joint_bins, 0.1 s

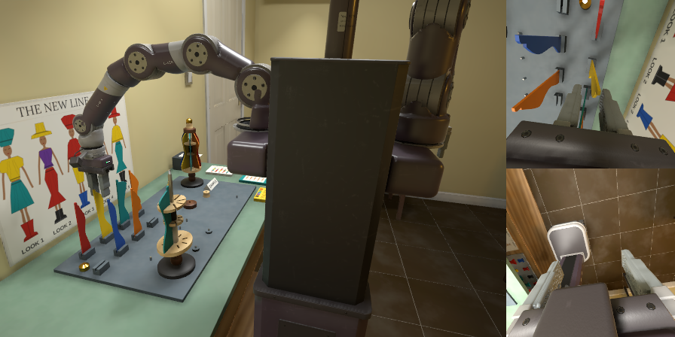R joints 21 1 37 120 0 22 -21, 303 -278 350, 0 0 -100, 0 -100 0, 94. L joints 94 63 22 52 0 42 -94, 22 697 193, 0 -1 -100, 0 100 -1, 30. Torso joints 885. Base. Camera -712 -6 621, 90 24 -35, 26 -96 2

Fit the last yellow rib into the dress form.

128 128 128 128 128 128 128 255 128 128 128 128 128 128 128 18 128 128 128 128
